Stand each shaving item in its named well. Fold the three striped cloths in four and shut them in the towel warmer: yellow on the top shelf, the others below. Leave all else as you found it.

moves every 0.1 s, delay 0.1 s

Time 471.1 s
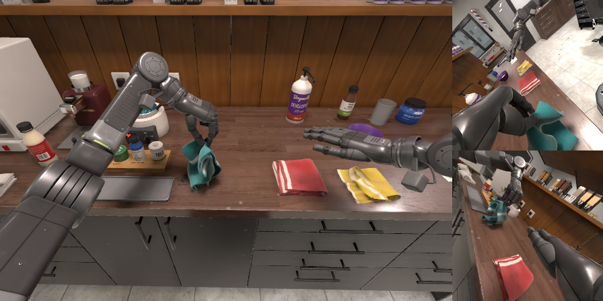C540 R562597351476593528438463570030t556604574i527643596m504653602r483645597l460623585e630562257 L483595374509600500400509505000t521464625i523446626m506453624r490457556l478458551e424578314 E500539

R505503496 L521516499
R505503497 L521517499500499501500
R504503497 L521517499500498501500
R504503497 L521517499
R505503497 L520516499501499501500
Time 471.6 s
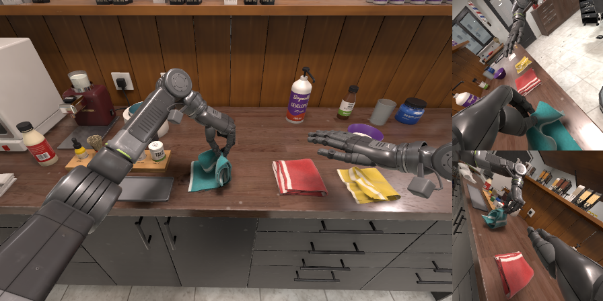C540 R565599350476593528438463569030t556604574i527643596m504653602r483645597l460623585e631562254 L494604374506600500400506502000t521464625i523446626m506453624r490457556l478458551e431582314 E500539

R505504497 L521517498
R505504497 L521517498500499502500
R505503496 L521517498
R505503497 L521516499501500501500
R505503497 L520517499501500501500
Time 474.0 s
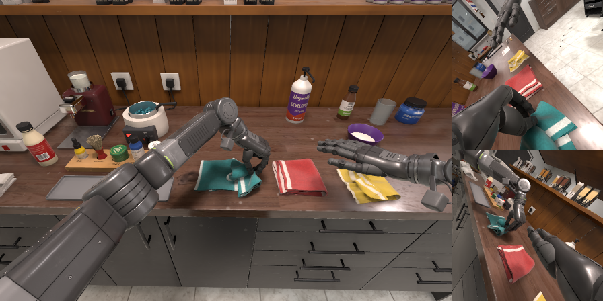C540 R571605348476593528438463570030t556604574i527643596m504653602r483645597l460623585e632561249 L518621374500600500400500501000t521464625i523446626m506453624r490457556l478458551e448580315 E500539

L500474499500500498500e495482505
L499472499e495481505
L499471499500500498500e496480505
L500470499
L500470499499500498500
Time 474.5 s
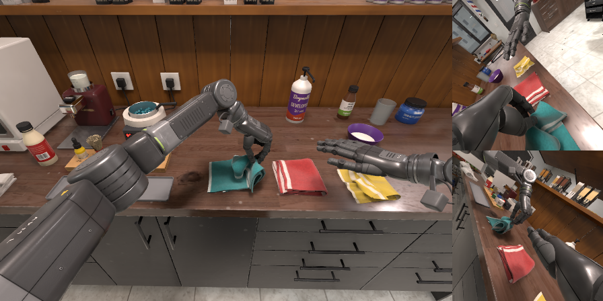C540 R571604348476593528438463569030t556604574i527643596m504653602r483645597l460623585e632561249 L518608374503600500400503501000t521464625i523446626m506453624r490457556l478458551e445572317 E500539

L499470499499500498500
L499470499500500498500
L499470499
L499470498500500498500
L500470498500500498500
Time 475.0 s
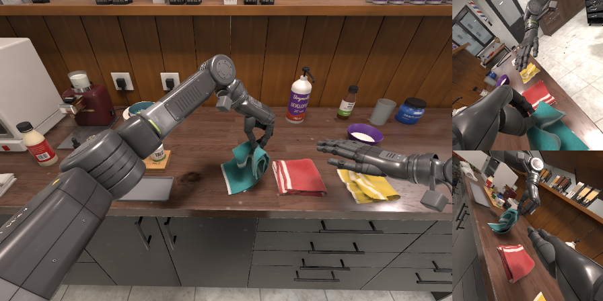C540 R571605348476593528438463570030t556604574i527643596m504653602r483645597l460623585e632561249 L518594374506600500400506501000t521464625i523446626m506453624r490457556l478458551e445564318 E500539

L499471498500500498500e501480501
L499470499e501477499
L496471499500500498500e500479500
L494475499
L486488499
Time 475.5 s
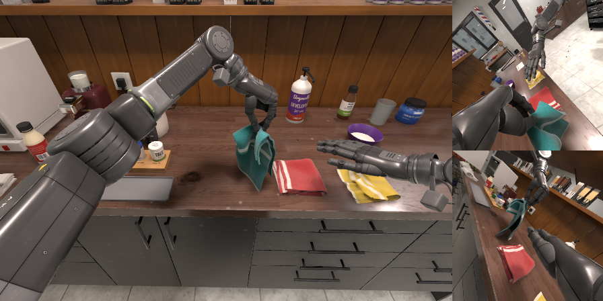C540 R571605348476593528438463569030t556604574i527643596m504653602r483645597l460623585e632561249 L518580374509600500400509501000t521464625i523446626m506453624r490457556l478458551e445555318 E500539

L478503499
L474514499
L475515499
L476516498
L476516498
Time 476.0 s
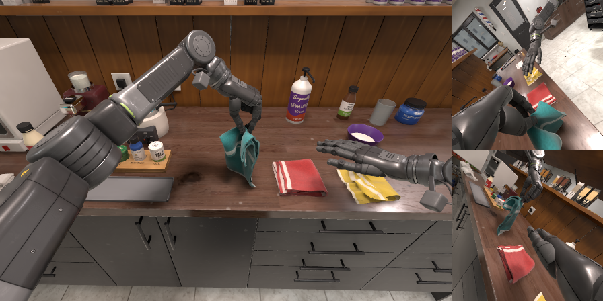C540 R571605348476593528438463569030t556604574i527643596m504653602r483645597l460623585e632561249 L508583374509600500400509501000t521464625i523446626m506453624r490457556l478458551e436558318 E500539

L476516498
L476515498500500501500
L476515499
L476515499500500502500
R499499499 L476515499
